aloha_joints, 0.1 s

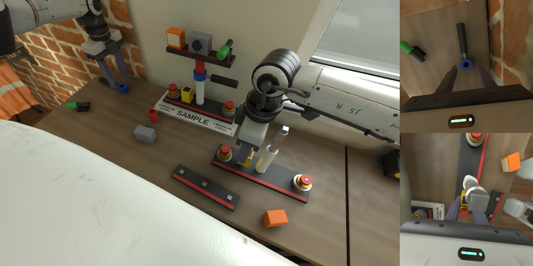R joints 83 6 -91 88 -96 88 -10, 416 45 72, -1 0 -100, -100 -4 1, 33. L joints 96 55 -122 42 113 -75 73, 511 594 57, 0 0 -100, 100 1 0, 59. Torso joints 315. Base. Head 28 54. Camera 135 34 514, 52 28 -81, 47 -88 0
[1.671, 0.968, -2.135, 0.727, 1.980, -1.304, 1.268, 0.46, 1.453, 0.097, -1.587, 1.534, -1.681, 1.536, -0.176, 0.26, 0.315, 0.000, 0.000, 0.000, 0.487, 0.943]

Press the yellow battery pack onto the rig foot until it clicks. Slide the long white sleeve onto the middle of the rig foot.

[1.671, 0.968, -2.135, 0.728, 1.980, -1.304, 1.268, 0.46, 1.453, 0.094, -1.587, 1.528, -1.681, 1.536, -0.179, 0.00, 0.315, 0.000, 0.000, 0.000, 0.486, 0.942]
